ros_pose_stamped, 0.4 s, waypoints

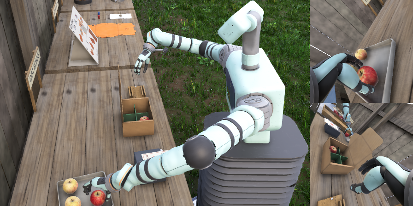R 489 -370 181, 15 21 -97, 55 79 26, 40, tips 13 13 104, 17 66 106, 3 66 105. L 615 329 49, 21 -4 -98, -92 33 -21, 62, tips 12 -2 104, 18 -77 106, 3 -76 105. Base. Camera 399 1135 1008, 1 -83 -56, -100 -2 1
right_pose: {position: {x: 0.4889, y: -0.3696, z: 0.1811}, orientation: {x: 0.299, y: 0.946, z: 0.123, w: 0.040}}
right_gripper: {position: 0.0402}
right_thumb: {thumb_x: 0.0129, thumb_y: 0.0131, thumb_z: 0.1045}
right_index: {index_x: 0.0173, index_y: 0.0656, index_z: 0.1058}
right_middle: {middle_x: 0.0029, middle_y: 0.0661, middle_z: 0.1053}
left_pose: {position: {x: 0.6145, y: 0.3289, z: 0.0494}, orientation: {x: -0.574, y: 0.812, z: -0.077, w: 0.074}}
left_gripper: {position: 0.0616}
left_thumb: {thumb_x: 0.0125, thumb_y: -0.0023, thumb_z: 0.1044}
left_index: {index_x: 0.0181, index_y: -0.0770, index_z: 0.1056}
left_middle: {middle_x: 0.0032, middle_y: -0.0760, middle_z: 0.1050}
base: {forward: 0.0000, left: 0.0000, turn_left: 0.000}

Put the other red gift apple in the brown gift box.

right_pose: {position: {x: 0.4886, y: -0.3704, z: 0.1809}, orientation: {x: 0.300, y: 0.945, z: 0.123, w: 0.039}}
right_gripper: {position: 0.0404}
right_thumb: {thumb_x: 0.0130, thumb_y: 0.0130, thumb_z: 0.1045}
right_index: {index_x: 0.0172, index_y: 0.0658, index_z: 0.1058}
right_middle: {middle_x: 0.0030, middle_y: 0.0662, middle_z: 0.1053}
left_pose: {position: {x: 0.6157, y: 0.3292, z: 0.0426}, orientation: {x: -0.575, y: 0.811, z: -0.078, w: 0.075}}
left_gripper: {position: 0.0489}
left_thumb: {thumb_x: 0.0130, thumb_y: -0.0076, thumb_z: 0.1044}
left_index: {index_x: 0.0180, index_y: -0.0705, index_z: 0.1056}
left_middle: {middle_x: 0.0037, middle_y: -0.0708, middle_z: 0.1051}
base: {forward: -0.0001, left: -0.0005, turn_left: 0.000}
